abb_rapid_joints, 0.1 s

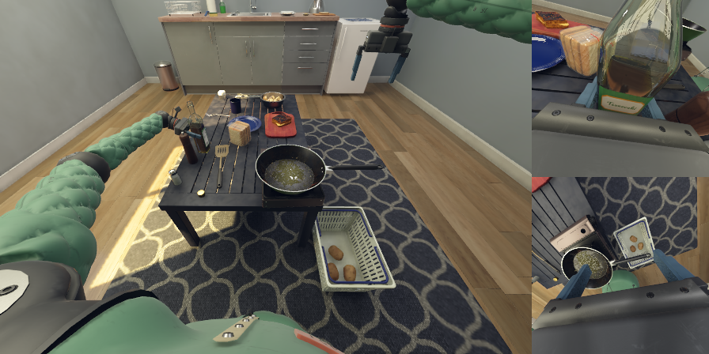R joints 109 37 -95 86 -75 98 -131, 853 -194 454, 0 0 -100, 0 -100 0, 110. L joints 60 50 -61 45 144 -90 80, 901 544 119, 8 -94 -33, -100 -9 0, 62. Torso joints 342. Camera 131 12 655, 68 15 -71, 21 -98 -1
T_ROB_R: MoveAbsJ [109.2,36.9,-95.1,85.6,-75.3,97.8,-131.0], vmax, fine, tool0;
T_ROB_R: g_MoveTo 110.0;
T_ROB_L: MoveAbsJ [60.4,50.3,-61.3,45.4,144.3,-89.8,80.1], vmax, fine, tool0;
T_ROB_L: g_MoveTo 61.5;
Set_torso [342.1];

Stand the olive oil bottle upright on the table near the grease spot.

T_ROB_L: MoveAbsJ [60.4,50.5,-61.3,45.7,144.3,-89.8,80.3], vmax, fine, tool0;
T_ROB_L: g_MoveTo 85.5;
